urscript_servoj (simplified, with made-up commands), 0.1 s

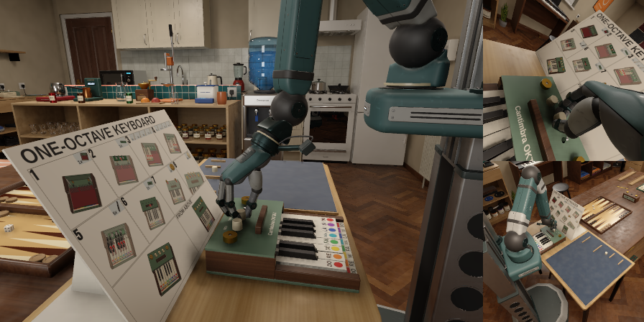R joints -44 45 130 -32 0, 372 323 72, 0 0 -100, 72 70 0, 10, tips 16 34 124, 23 58 125, 7 59 125. Torso joints 695. Base. Camera 163 828 341, 37 -89 -28, -93 -38 -1
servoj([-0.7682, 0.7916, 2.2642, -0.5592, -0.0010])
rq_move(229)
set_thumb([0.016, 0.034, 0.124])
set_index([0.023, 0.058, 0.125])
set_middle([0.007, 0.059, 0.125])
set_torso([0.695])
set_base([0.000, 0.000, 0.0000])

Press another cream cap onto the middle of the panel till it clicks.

servoj([-0.7676, 0.8129, 2.2534, -0.5692, -0.0014])
rq_move(255)
set_thumb([0.018, 0.057, 0.114])
set_index([0.021, 0.045, 0.120])
set_middle([0.006, 0.048, 0.119])
set_base([0.000, 0.000, 0.0002])
